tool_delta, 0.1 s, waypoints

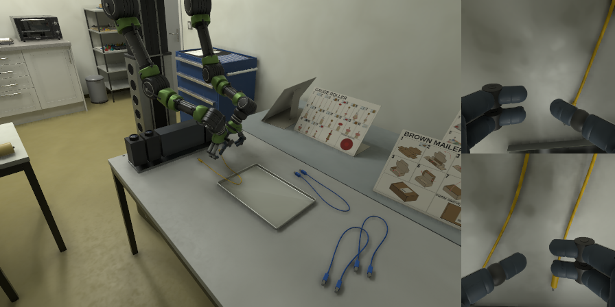R -44 700 1139, -9 100 1, -61 -5 -79, 22, tips 0 -20 129, 12 19 131, -12 19 130. L 33 699 1246, 2 100 10, -92 6 -38, 22, tips 0 20 130, 12 -19 131, -12 -19 131. Base. Camera 1479, 1 51 86, 100 -3 0

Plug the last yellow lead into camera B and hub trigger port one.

R498499498500500500499t500500500i500499499m500500500 L496499498500500500499t500500500i500500500m500500500 B444536431
